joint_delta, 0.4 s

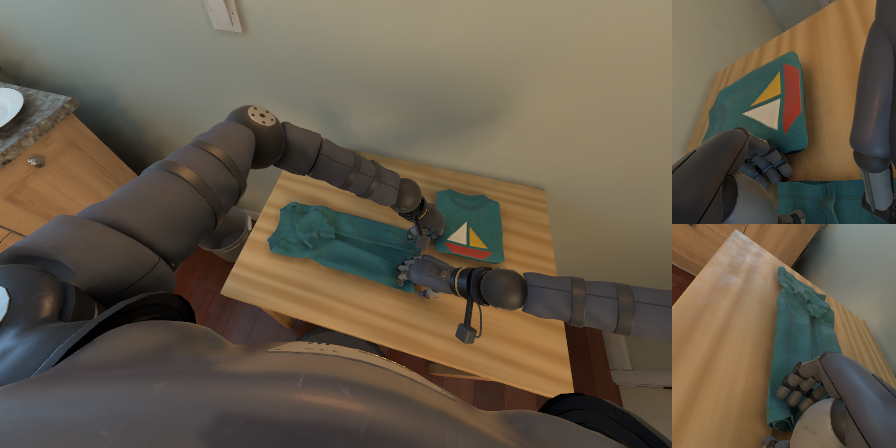R joints 67 60 -120 124 26 -20 30, 325 -134 797, 3 7 -100, 37 93 7, 40, tips 15 19 124, 21 74 125, 4 74 125, -12 75 122, -28 77 109. L joints 77 0 -117 76 67 -29 24, 471 -147 796, -2 6 -100, -37 93 6, 35, tips 15 -21 124, 21 -71 125, 4 -72 125, -12 -73 122, -27 -75 109. Torso joints 734. Camera 114 15 1428, 48 11 -87, 22 -98 0

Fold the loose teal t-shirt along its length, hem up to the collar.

R499499499496501503499491t500505500i500496500m500496500r500495500l500495500 L498498499495505501495493t500496500i500504500m500504500r500505500l500503500
